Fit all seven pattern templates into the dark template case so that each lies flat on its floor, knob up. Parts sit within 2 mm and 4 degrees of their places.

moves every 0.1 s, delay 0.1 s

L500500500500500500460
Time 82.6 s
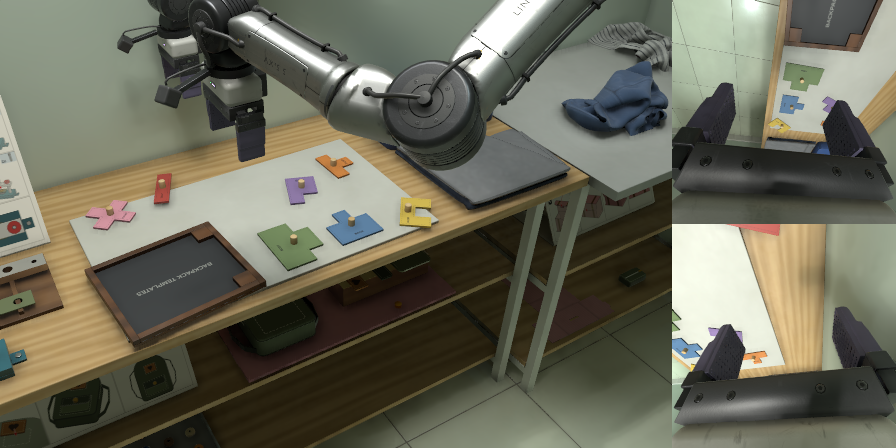C538 R420658572500600500448500585094e486591615 L463629467500600500448500585094e528592417

L500501499500501500460
R501499499 L501502496500502500460
R503497497 L503507488500507499460
R506494494 L505514478500513499460
R509491490 L507521467500519499465
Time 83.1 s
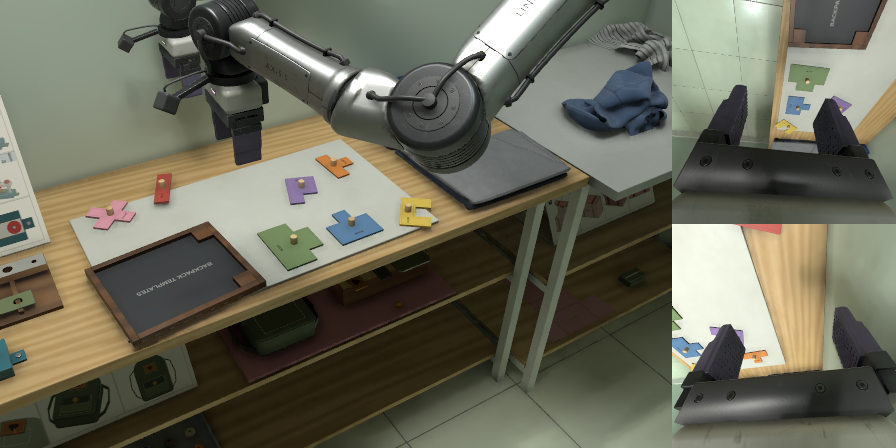C538 R421657571500600500448500586094e486591615 L464632463501600500455500589066e529592416

R511489488 L509526459500524499500
R511488487 L510528455501526499500
R511488487 L510528454501527498500
R512489487 L510528453501528498500
R512489487 L510528454501528499500
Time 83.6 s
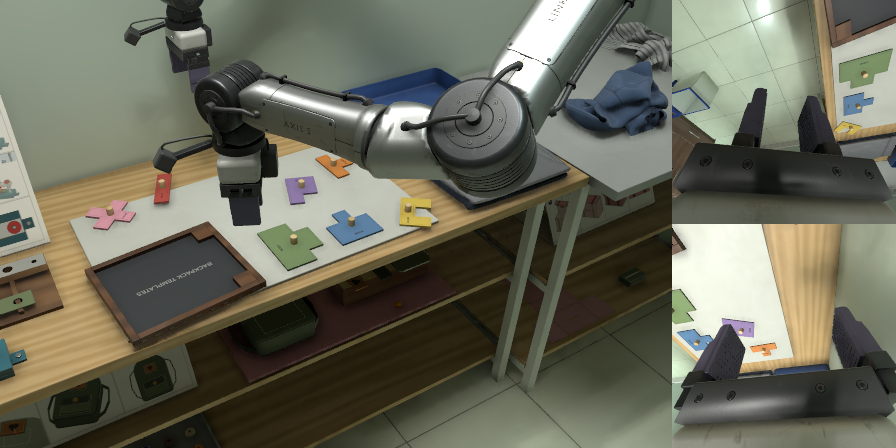C538 R427651564500600500448500586094e487590617 L469646440504600500500500600036e538590402

R512488487 L510529454501527499500
R511488487 L510529454501527498500
R511488487 L510529454502527498500
R511488487 L510529454502528499500e507494490
R512488487 L510528454502528499500
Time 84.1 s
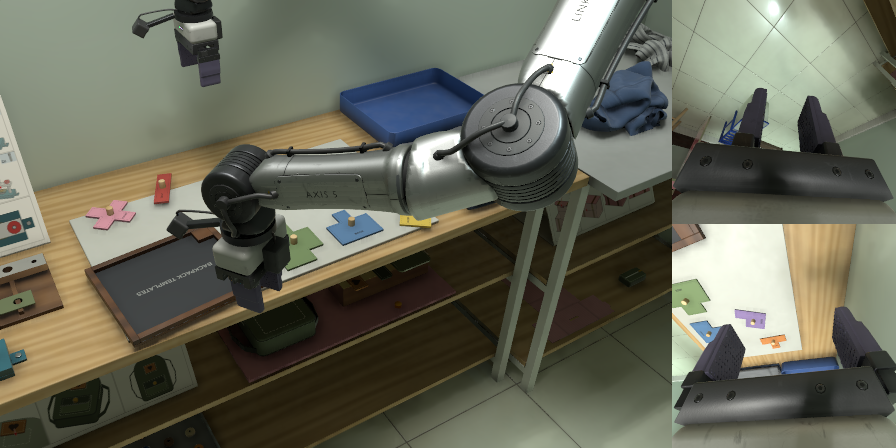C538 R433644557500600500448500586094e488590617 L475662415507600501550496587036e546588394

R512488487 L510528455502527499500
R510489489 L509526459501524499500
R508491491 L508521466501521499500
R506493493 L505514477501515499500
R503497496 L503508487501508500500
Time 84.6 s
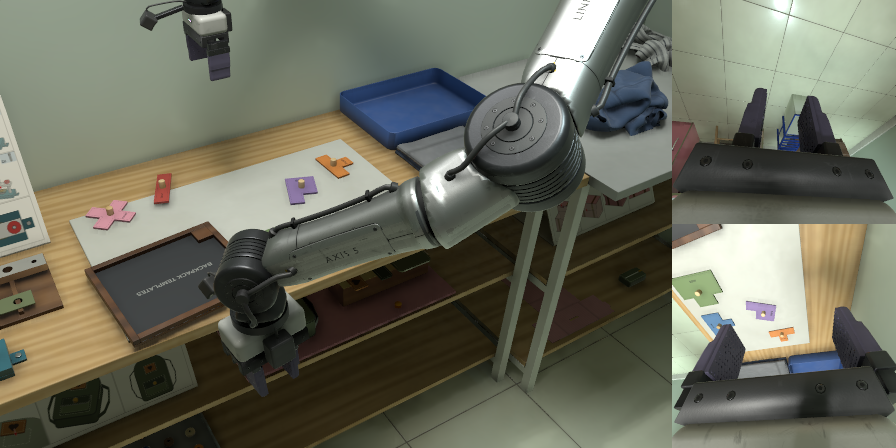C538 R439638551500600500448500586094e488590616 L481676393509600501582492556036e546587393

R501499499 L501504495500504500500
L500501499
R500500500
hold
hold
B505500500
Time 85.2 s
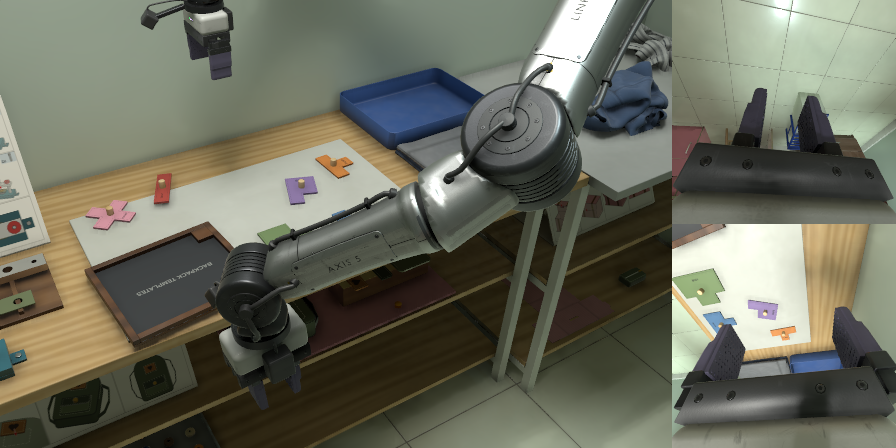C538 R439638550500600500448500585094e488591616 L481677391510600501585492552036e546588394

B518500500
B534500500
B545500500
B548500500
B541500500
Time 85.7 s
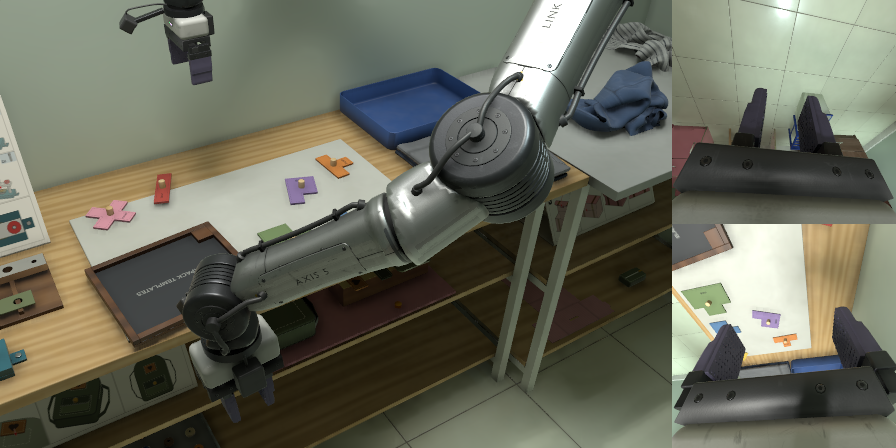C538 R429638544500600500448500585094e477591610 L470677384509600500585492552036e535588387

B527500500
B511500499
B500500495
B497500488
B498500481
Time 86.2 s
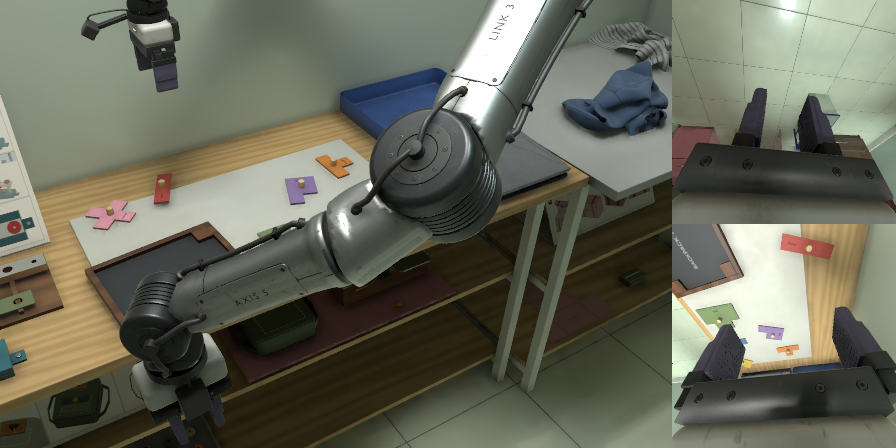C538 R418638538500600500449500586094e467591603 L459677378510600500586492551036e523588381

B500500473
B501500465
B501500458
B500500452
B500500446
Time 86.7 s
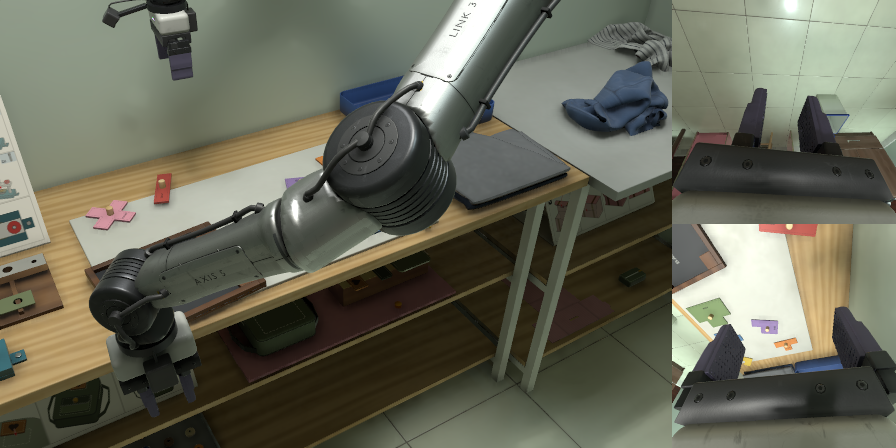C538 R424638552500600500459500591094e480591612 L446677389510600499591492541036e511588384

B500500440
B500500435
B500500430
B500500426
B500500423
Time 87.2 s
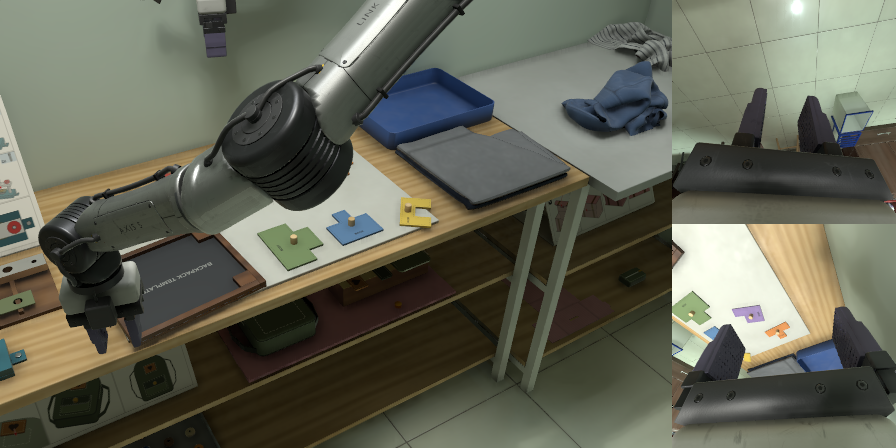C538 R440638579500600500481500598094e508590624 L423677415509600497598492519036e485588395

B500500421
B500500419
B500500418
B500500417
B500500418
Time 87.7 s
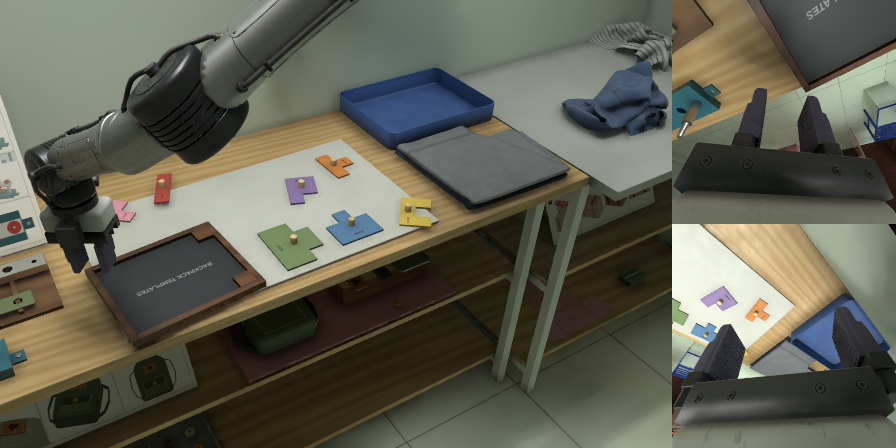C538 R469638607500600500512500599094e548590629 L404677455508600495599491488036e457588418

B500500419
B500500421
B500500424
B500500427
B500500432
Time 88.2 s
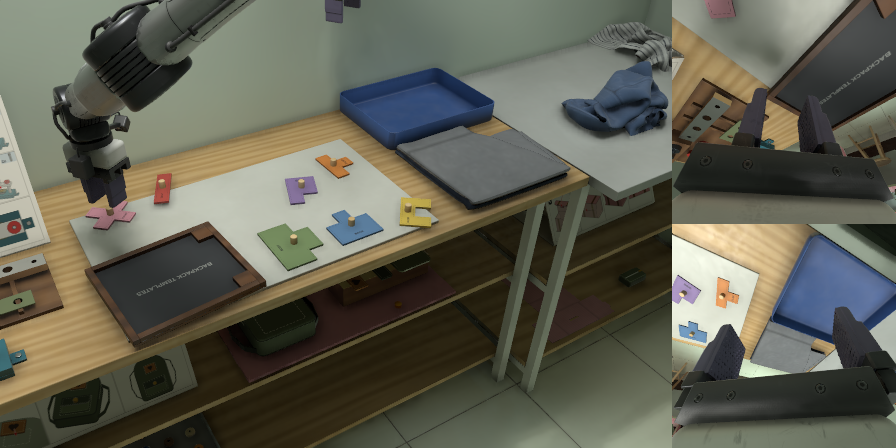C538 R506638625500600500541500591094e588590622 L398677500506600492591491459036e437588448

B500500436
B500500441
B500500447
B500500453
B500500460
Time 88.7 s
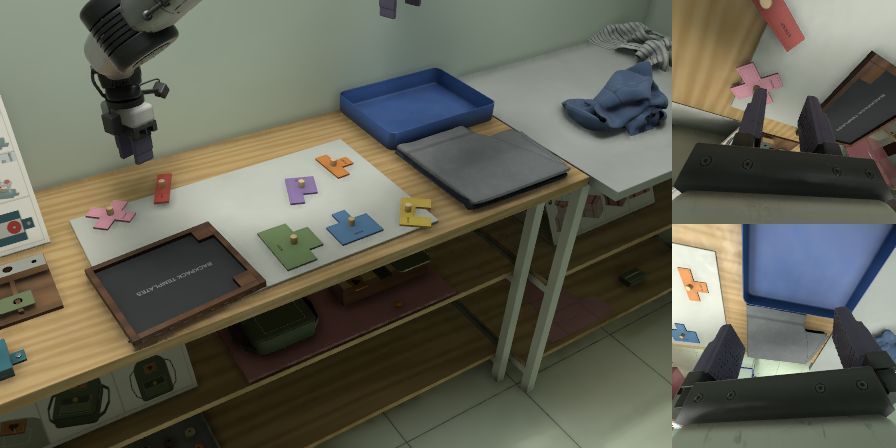C538 R537638630500600500562500579094e616590608 L403677535504600491578491439036e429588475

B500500467
B500500475
B500500482
B500500490
hold
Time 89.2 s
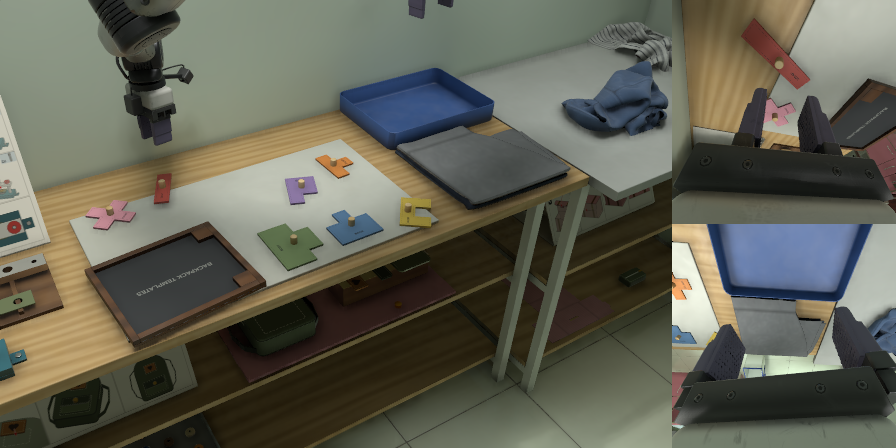C538 R553638630500600500570500571094e628591599 L408677551503600491571492430036e427588489

hold
hold
R500503500e500503500 L500504500e500504500
R500511500e500511500 L500511500e500511500
R500519500e500518500 L501518500e500518500
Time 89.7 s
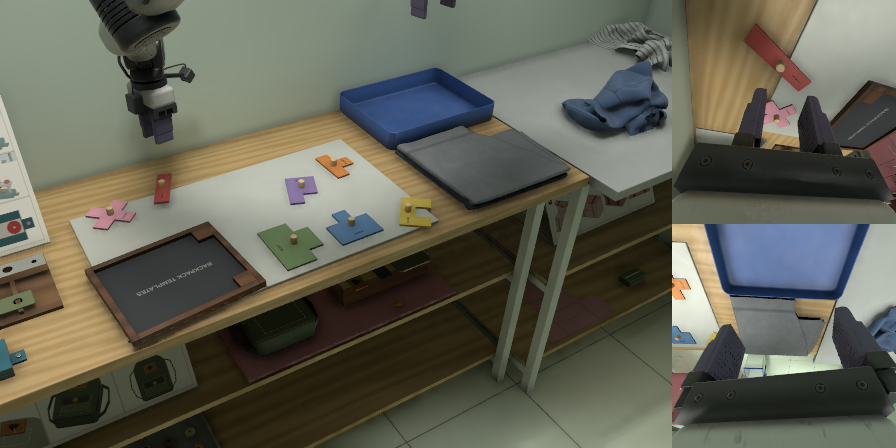C538 R554638630500600500571500571094e629591598 L408678552503600491570492429036e427588490

R500524500e500522499 L501524500e502522502
R500526500e500522498 L500526500e503523503
R500522500e500520499 L500522500e501521501
R500519500e501519500 L500519500e500519500
R500518500e501519500 L499518500e499519500
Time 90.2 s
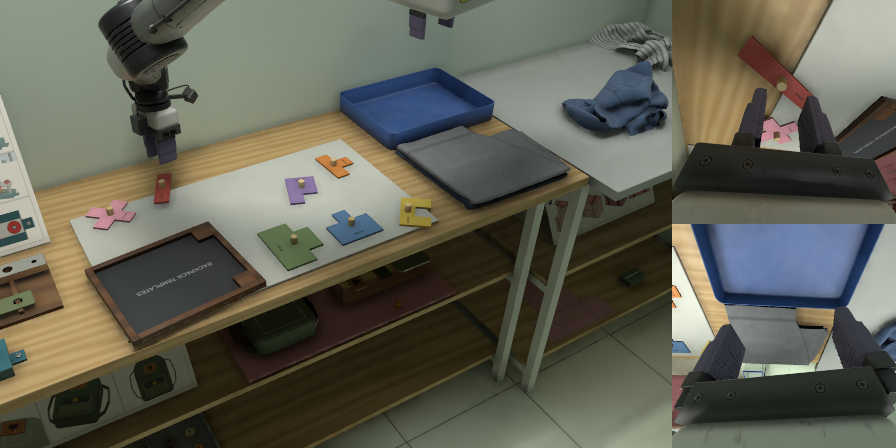C538 R554651630500600500571500571094e629602598 L409690552503600491570491429036e428600490

R500518500e501519500 L499518500e499519499
R500514500e501518501 L500514500e497518497
R500507500e501511501 L500507500e496511497
hold
hold
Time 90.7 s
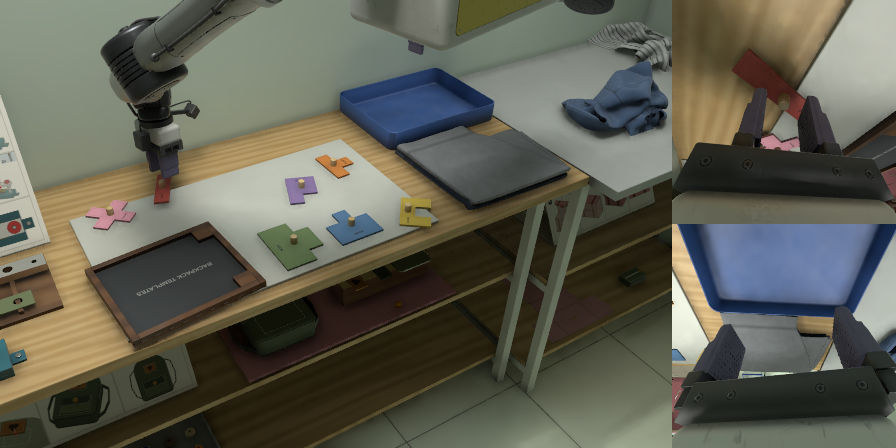C538 R554659630500600500571500571094e629611598 L409698552503600491570492429036e427609489

hold
hold
L498502496
L496504493500500499500
L497508492
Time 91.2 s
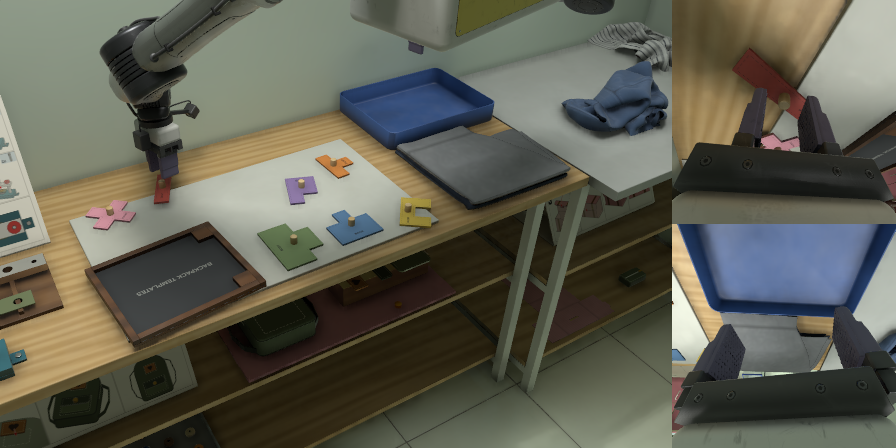C538 R554658630500600500571500571094e629611598 L408698551503600491570492429036e427609489

L498511494500500499488
L500512498
L500510499
L501506500
hold
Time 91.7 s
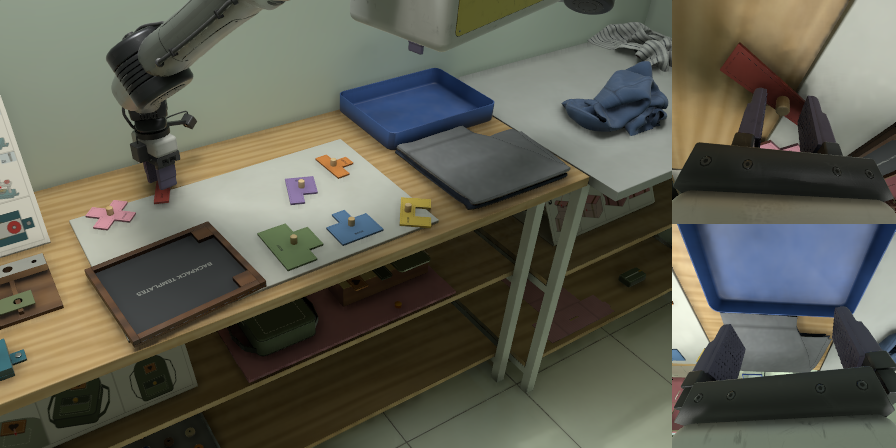C538 R554658630500600500571500571094e629611598 L407703549504599491570490429036e429611490

hold
L499500500500500500476
hold
L500500500
hold
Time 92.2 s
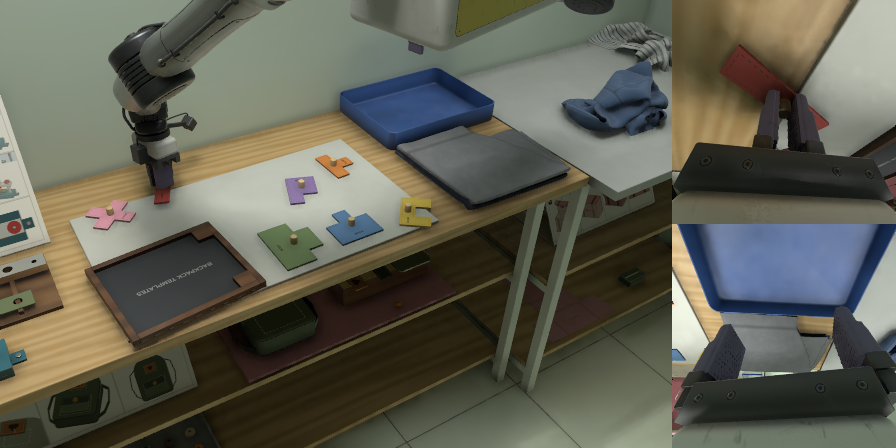C538 R554658630500600500571500571094e629611598 L407704549504599491570490430013e429611490

hold
hold
L500494500
L500487500
L499479497
L499475493500499500500
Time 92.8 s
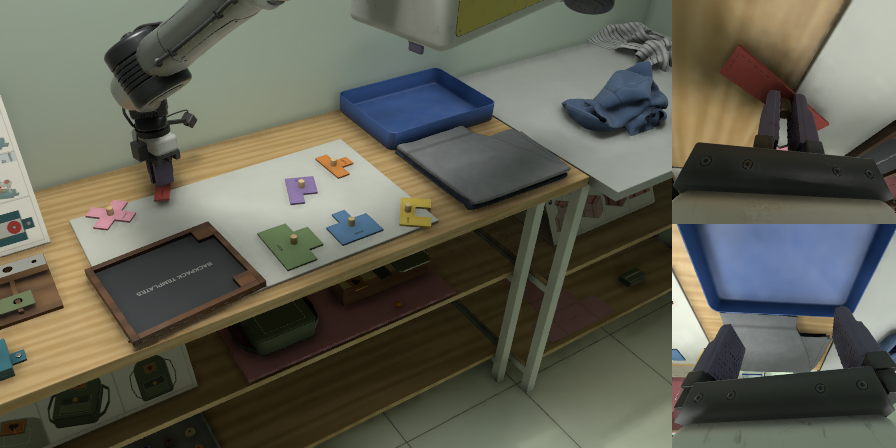C538 R554658630500600500571500571094e629611598 L407701549504600491570491430012e427610488

R500500500 L498478481500496500500
L499484469501495501500
L498492456501493501500
L497498448501491501500e488490449
L497500445502491501500e491489449
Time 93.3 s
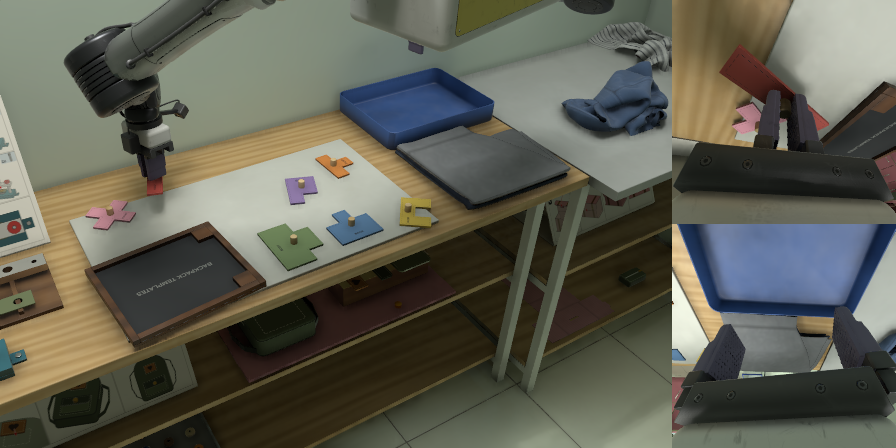C538 R554658630500600500571500571094e629611598 L407691536503600492576493435012e419605469

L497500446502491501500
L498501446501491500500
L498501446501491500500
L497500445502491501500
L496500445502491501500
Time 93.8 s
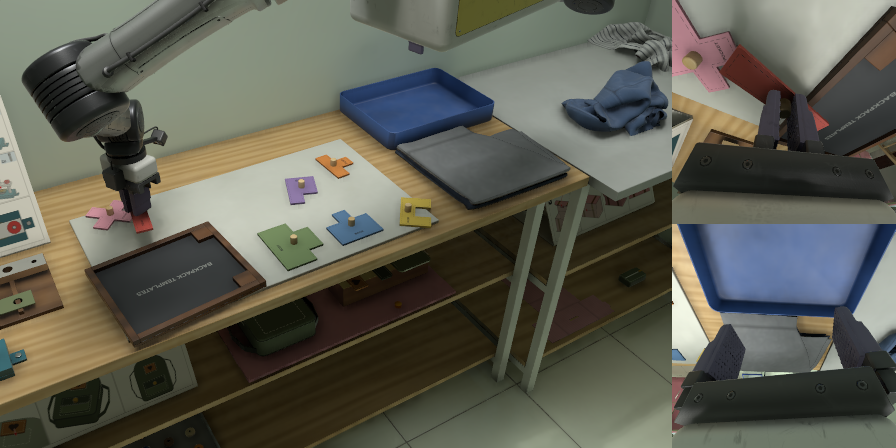C538 R554658630500600500571500571094e629611598 L406691506502600496586496449012e418598442

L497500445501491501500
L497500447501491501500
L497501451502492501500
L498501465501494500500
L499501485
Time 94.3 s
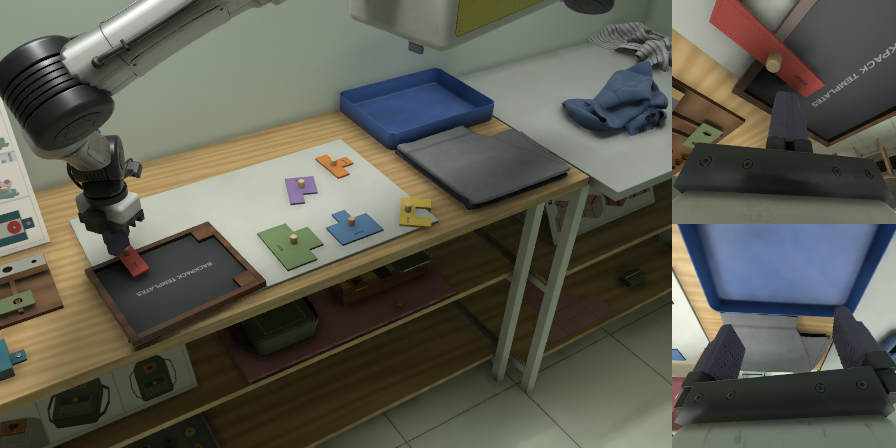C538 R554658630500600500571500571094e629611598 L405691476501600499593499464000e421588421

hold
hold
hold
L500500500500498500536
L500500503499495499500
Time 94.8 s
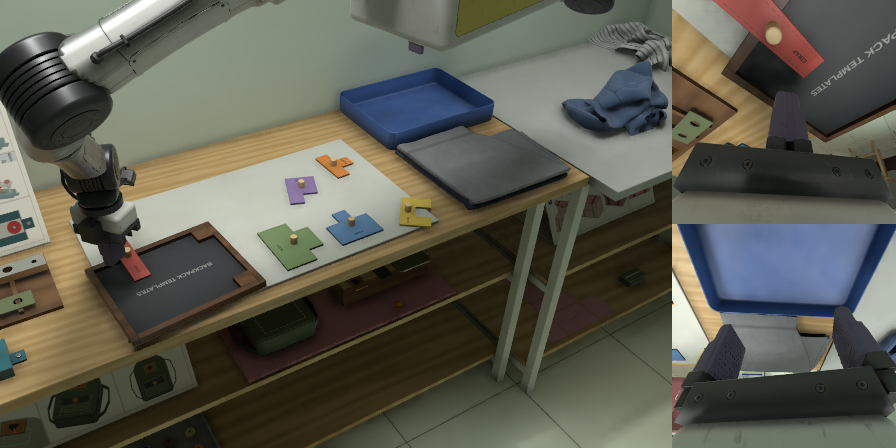C538 R554658630500600500571500571094e629611598 L405692472501600499594499466000e421586419

L501500507497487498500
L501500510496478497500
L501500513494469496500
L501500516492464495500
L501500518490462496500
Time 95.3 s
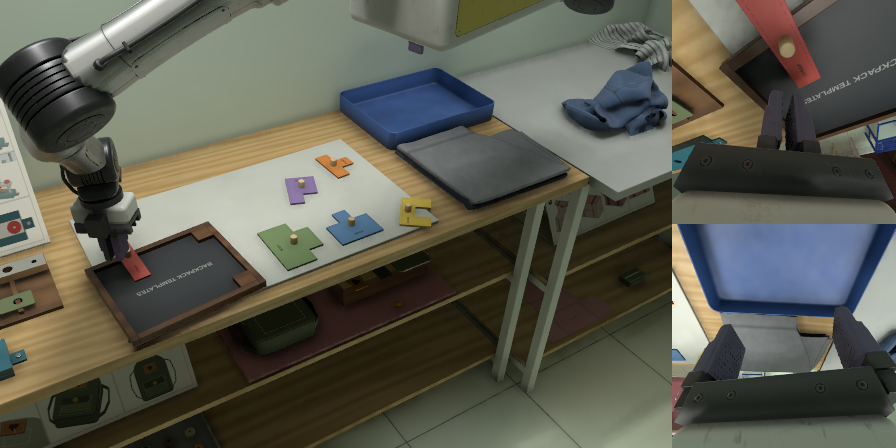C538 R554658630500600500571500571094e629611598 L405692476507600494600493499013e421590422

L501501517489463497500
L501502514490468498500
L501502512492474499500
L501501507494484500500
L500501503497492500500
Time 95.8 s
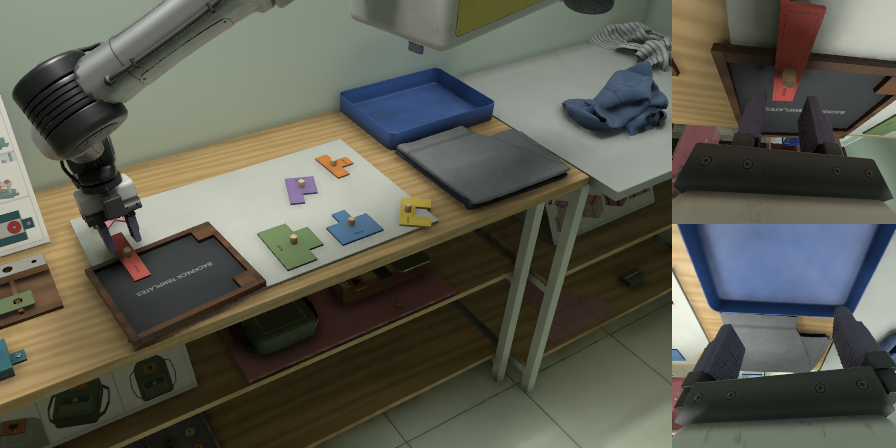C538 R554658630500600500571500571094e629611598 L405692485519597485580493559036e420597432

hold
L500500500
hold
hold
L500500500501500501500
L500500500502500503500
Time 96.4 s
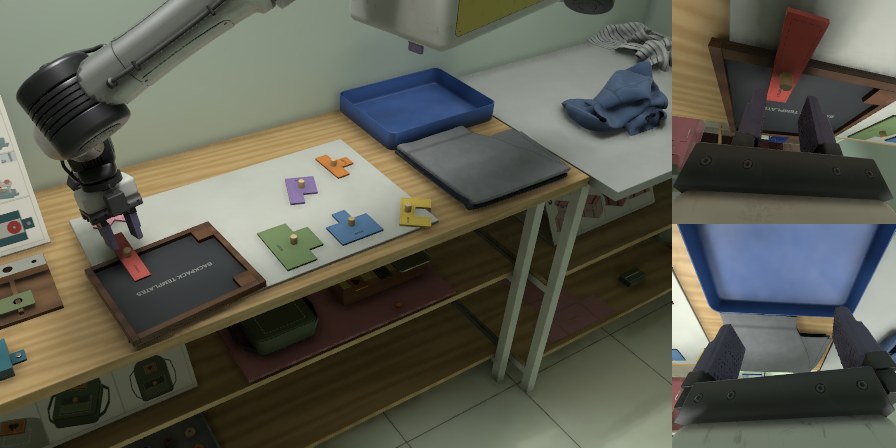C538 R554658630500600500571500571094e629611598 L405692486520597484576495565036e420598433

L500499500506500506500
L500499501510500509500
L499500500512500512500e502489481
L500500501514500514500
L501501501513500512500
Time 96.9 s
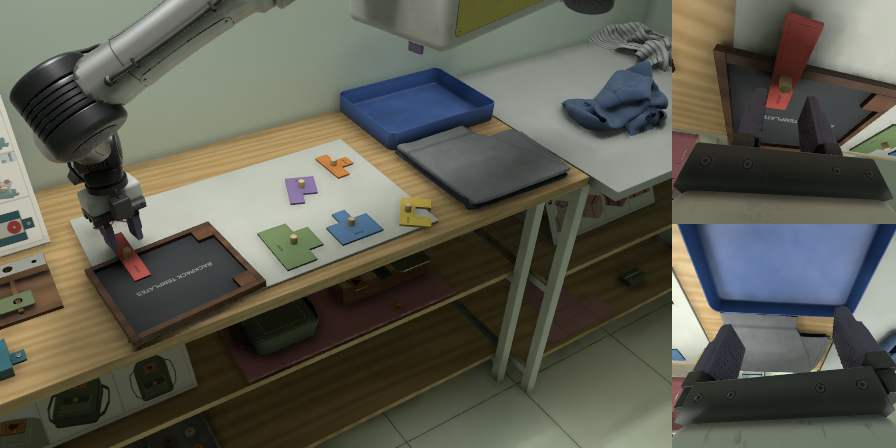C538 R554658630500600500571500571094e629611598 L405692486506600497576497565036e421595427

L501503500510500509500
L500505501506500505500
L499505500502500502500
L499504500
L500503500
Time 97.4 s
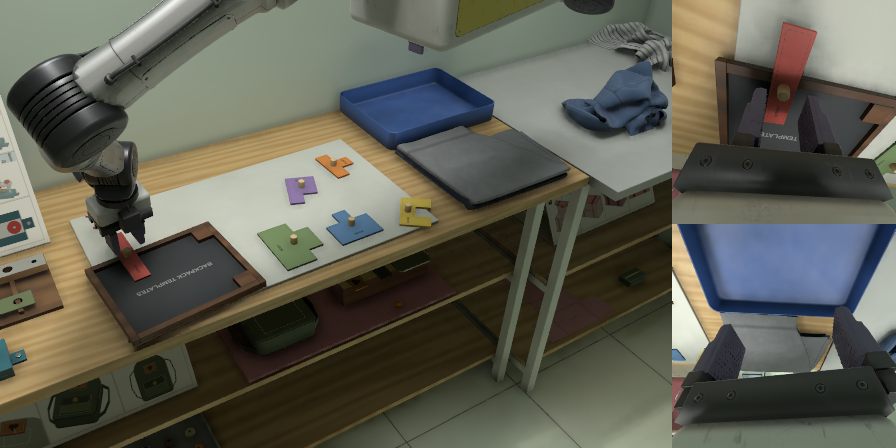C538 R554658630500600500571500571094e629611598 L405694486492599512577499564036e424594421

hold
hold
hold
L499506500
L499512501501500500488
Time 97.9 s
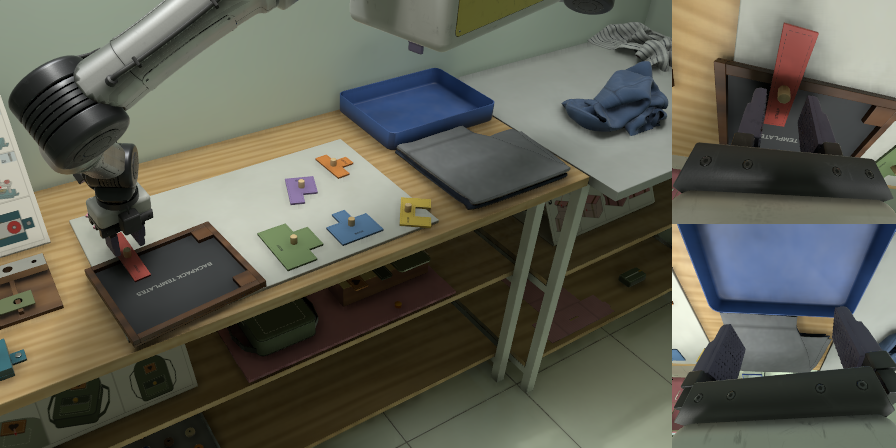C538 R554658630500600500571500571094e629611598 L405695486492599512577499564036e424594422

L500513502
L499511502
L499506501
hold
hold
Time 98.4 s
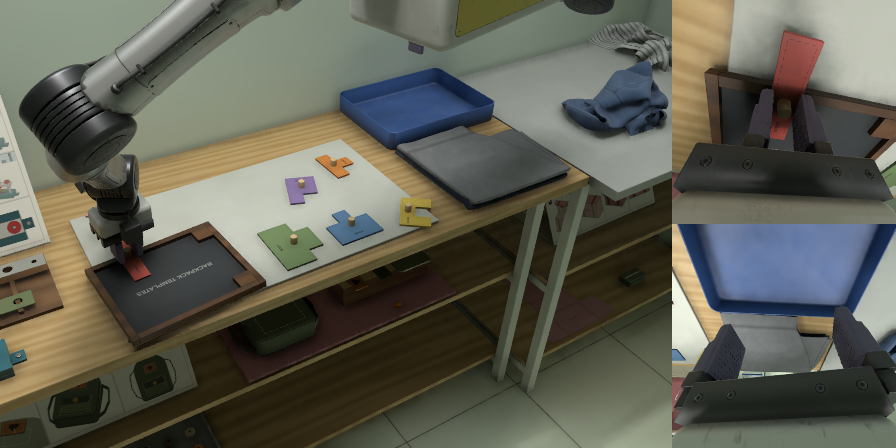C538 R554658630500600500571500571094e629611598 L405700487492599512577498564024e425598424

L500500500500500500476
L500500500
hold
hold
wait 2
L500495500
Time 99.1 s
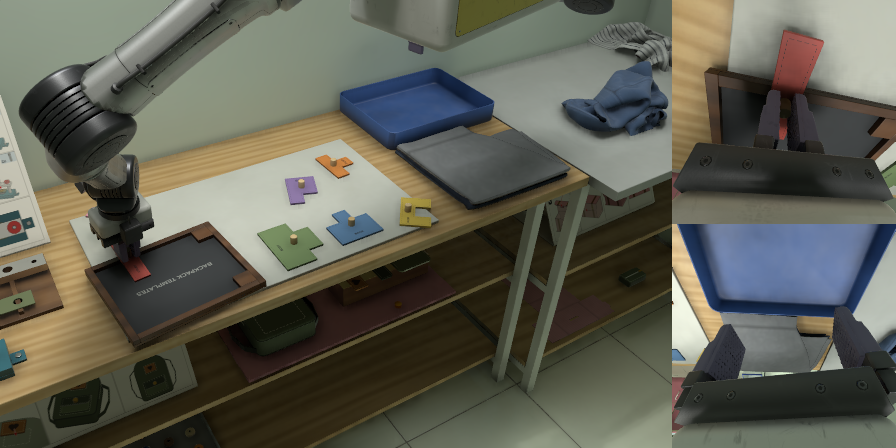C538 R554658630500600500571500571094e629611598 L405700487492599512577498564012e425598424

L500489499
L499484497499500500500
L499481492498500499500
L499483482497500498500
L499488472495500497500
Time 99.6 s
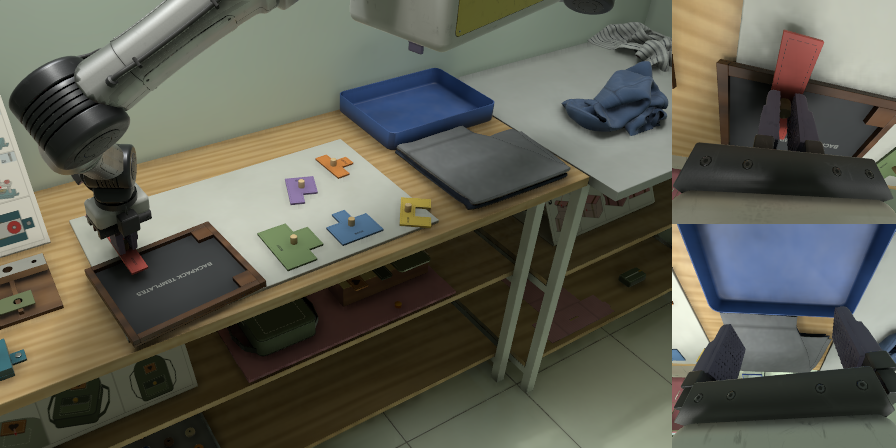C538 R554658630500600500571500571094e629611598 L405694485492599511577499564012e424593421

L500495466494500495500
L500500465494500495500
L500505473496500497500
L499508484497500498500
L500509494
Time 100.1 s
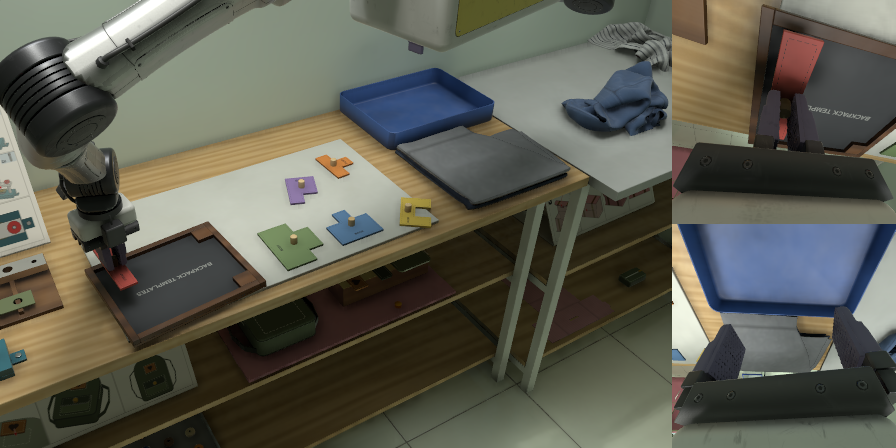C538 R554658630500600500571500571094e629611598 L405691469499600502577500564012e424586415

L500510499
L500508499
L500506499
L500503500
hold
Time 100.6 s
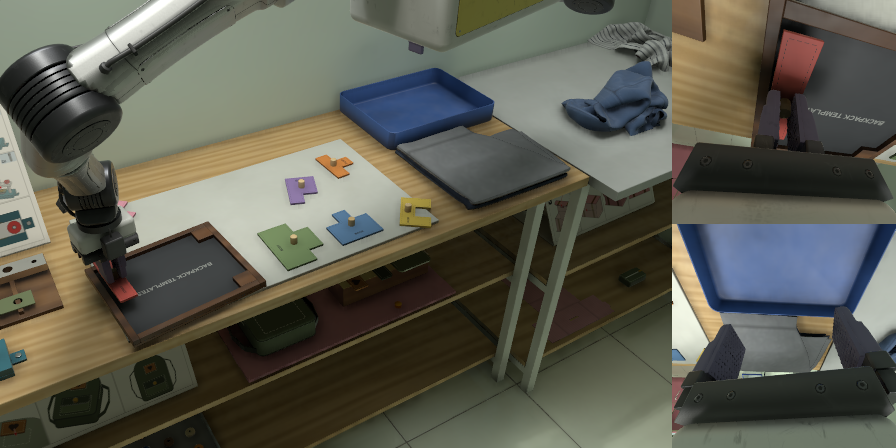C538 R554658630500600500571500571094e629611598 L405696467500600501576500564012e424589416

hold
L500502500
L500505501
L500507501
L500508500
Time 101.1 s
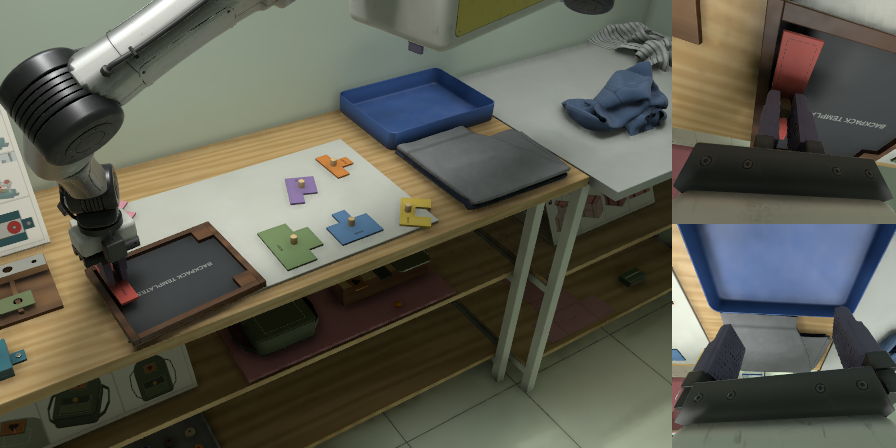C538 R554658630500600500571500571094e629611598 L405698467500600501576499564012e424590417

L500509499
L500508500
L498506500
L497504500
L498502500
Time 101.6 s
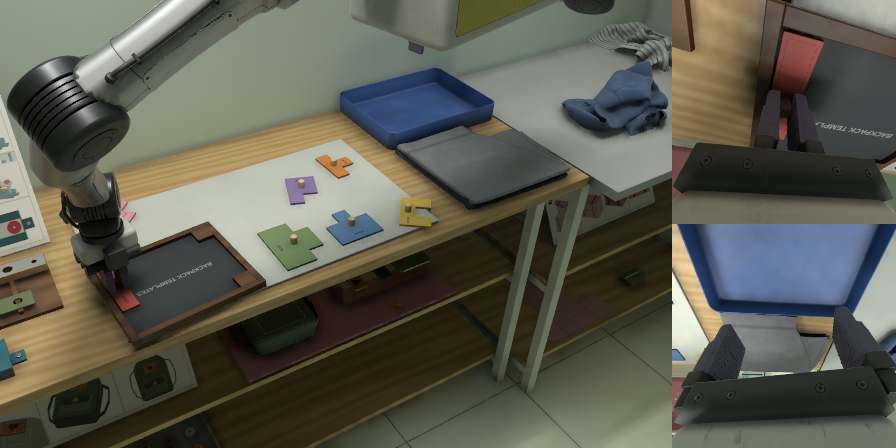C538 R554658630500600500571500571094e629611598 L404702467500600501576500564012e425593418

L500501501
hold
L500500500
hold
hold
L500500500500500500512
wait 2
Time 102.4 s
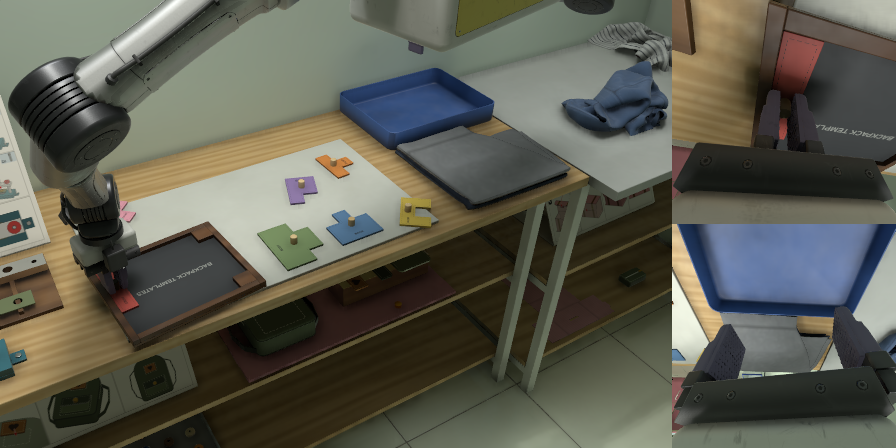C538 R554658630500600500571500571094e629611598 L404702467500600501576500564012e425593419

hold
hold
hold
L500498500500500500512
L500494500
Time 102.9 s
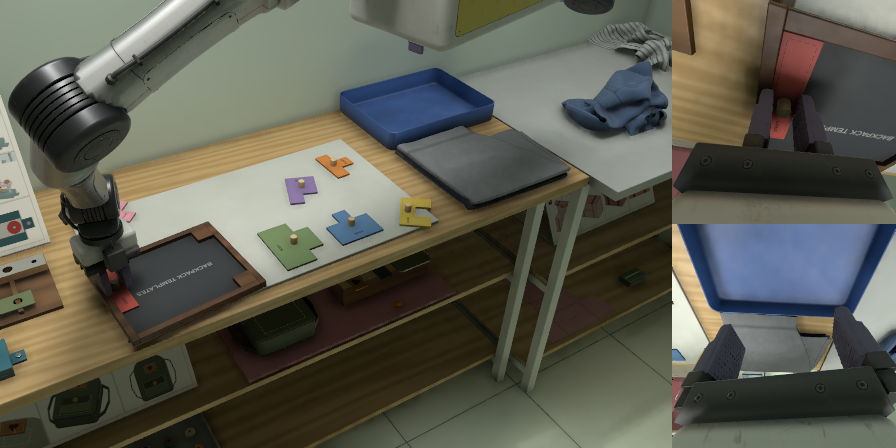C538 R554658630500600500571500571094e629611598 L404702467500600501576500564029e425593419

L501489500
L503485501
L511484505
L523487511e498492497
L534492515
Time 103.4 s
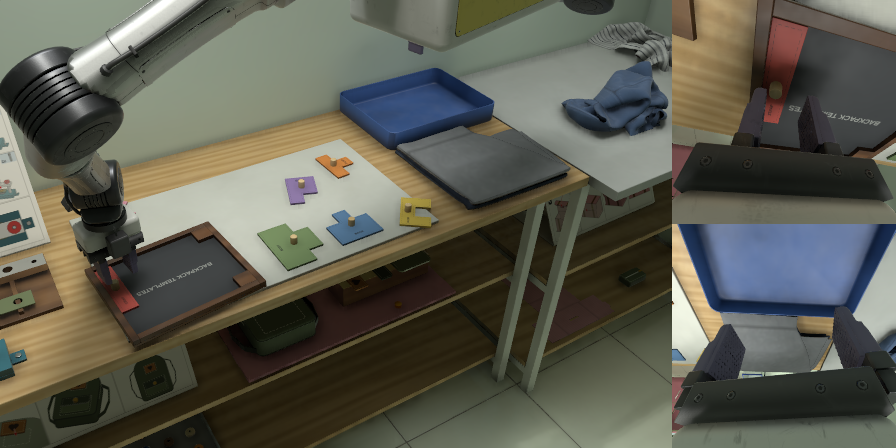C538 R554658630500600500571500571094e629611598 L408695469500600500576500564036e424589416

L543497519
L549500521
L550501522
L549500523
L549500522
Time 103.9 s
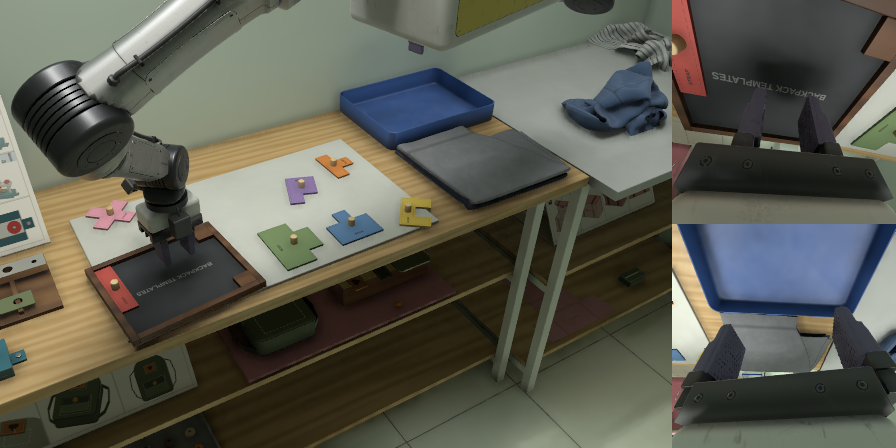C538 R554658630500600500571500571094e629611598 L432694480500600501576500564036e426594417

L549500522
L550501522
L550501522e512527518
L549500522
L548499522
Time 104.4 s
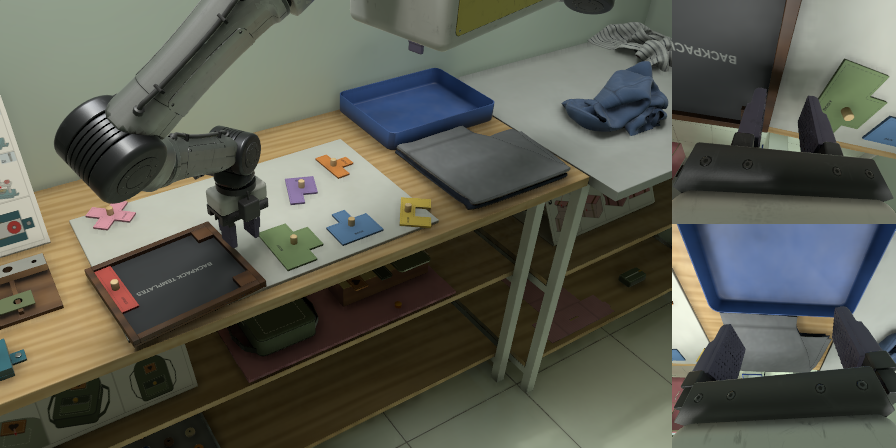C538 R554658630500600500571500571094e629611598 L459694493500600501576500564036e432608425

L550500521
L550501521
L550501522
L549500522e525528528
L549500522
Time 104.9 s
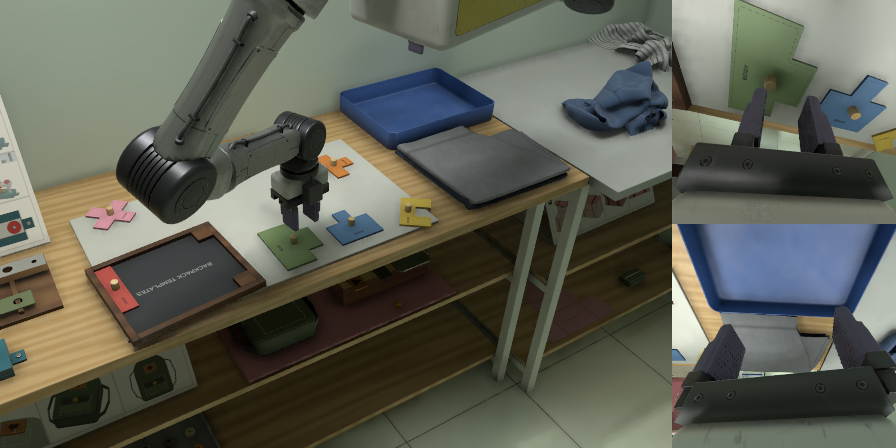C538 R554658630500600500571500571094e629611598 L486694506500600500576500565036e444624436

L548500522
L550500522
L550500522
L549500522e535518530
L548500521e535514531
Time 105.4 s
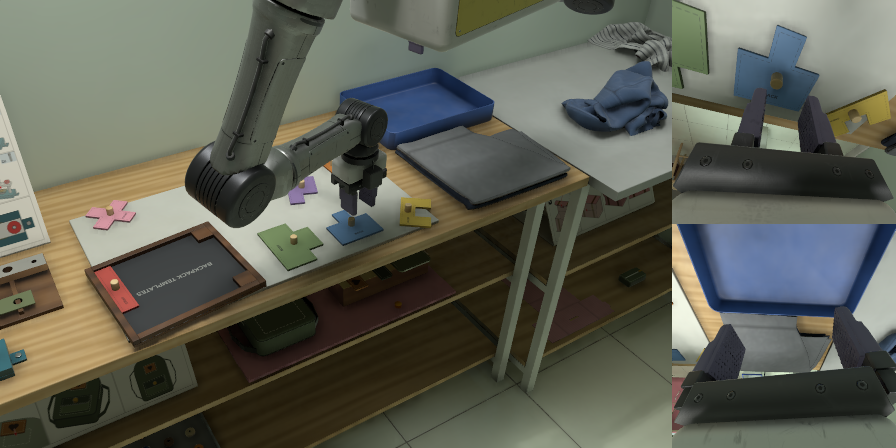C538 R554658630500600500571500571094e629611598 L513694518500600500576500564036e462638452

L547500521e537512529
L542502518
L533504514
L521505509
L510507505
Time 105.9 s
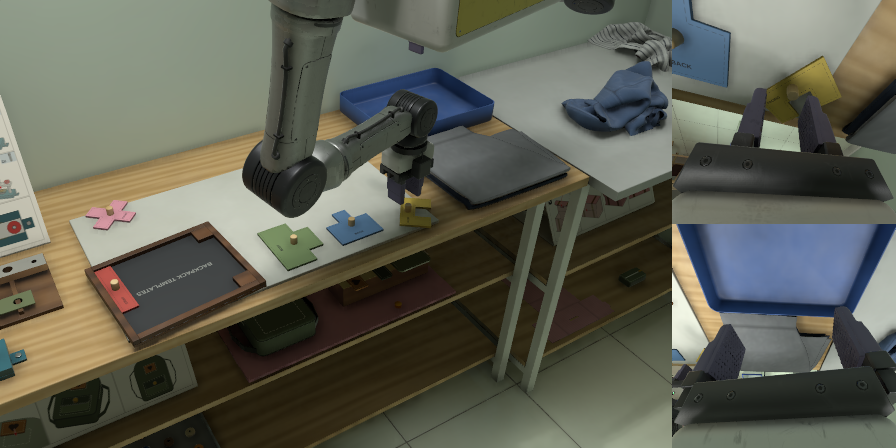C538 R554658630500600500571500571094e629611598 L535695529500600500576500564036e480644466

L503507501
L500505500
hold
L500501500
hold
hold
